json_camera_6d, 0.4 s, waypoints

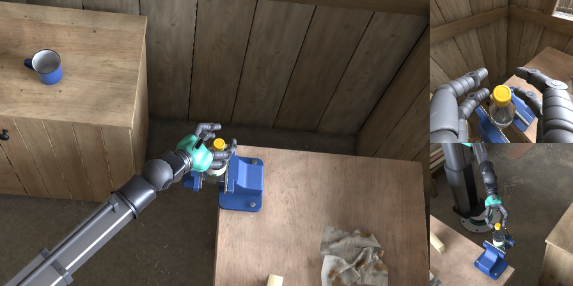R 17 -9 1665, 61 -34 72, 68 69 -26, 39, tips 18 -28 146, 18 28 147, -18 28 147, -18 -28 146. Camera 2679, 7 -41 -91
{"arm": {"position": [0.017, -0.009, 1.665], "rotation": [0.407, -0.646, -0.646, 0.681, 0.686, -0.256], "gripper": 0.039, "thumb": [0.018, -0.028, 0.146], "index": [0.018, 0.028, 0.147], "middle": [-0.018, 0.028, 0.147], "ring": [-0.018, -0.028, 0.146]}}

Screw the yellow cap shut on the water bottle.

{"arm": {"position": [0.015, -0.010, 1.665], "rotation": [0.256, -0.749, -0.611, 0.909, 0.401, -0.111], "gripper": 0.040, "thumb": [0.018, -0.027, 0.146], "index": [0.018, 0.027, 0.146], "middle": [-0.018, 0.029, 0.147], "ring": [-0.018, -0.029, 0.146]}}
